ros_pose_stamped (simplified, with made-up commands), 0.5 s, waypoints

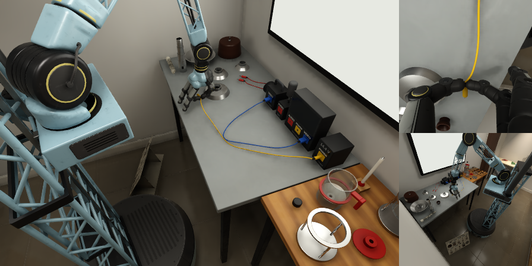R 586 208 846, -2 10 -100, -99 11 3, 1, tips 0 -14 157, 30 101 174, 0 11 160, -30 101 174. Base. Camera 119 -599 1562, 33 61 -72, 84 -54 -6
pose: {position: {x: 0.5858, y: 0.2076, z: 0.8461}, orientation: {x: -0.664, y: 0.746, z: 0.043, w: 0.024}}
gripper: {position: 0.0011}
thumb: {thumb_x: 0.0000, thumb_y: -0.0138, thumb_z: 0.1571}
index: {index_x: 0.0303, index_y: 0.1010, index_z: 0.1737}
middle: {middle_x: 0.0000, middle_y: 0.0105, middle_z: 0.1597}
ring: {ring_x: -0.0303, ring_y: 0.1008, ring_z: 0.1740}
base: {forward: 0.0000, left: 0.0000, turn_left: 0.000}

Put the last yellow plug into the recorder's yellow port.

pose: {position: {x: 0.5948, y: 0.1809, z: 0.8513}, orientation: {x: -0.624, y: 0.780, z: 0.040, w: 0.027}}
gripper: {position: 0.0000}
thumb: {thumb_x: 0.0000, thumb_y: -0.0107, thumb_z: 0.1555}
index: {index_x: 0.0303, index_y: 0.0945, index_z: 0.1767}
middle: {middle_x: 0.0000, middle_y: 0.0052, middle_z: 0.1560}
ring: {ring_x: -0.0303, ring_y: 0.0975, ring_z: 0.1755}
base: {forward: 0.0002, left: 0.0000, turn_left: 0.000}
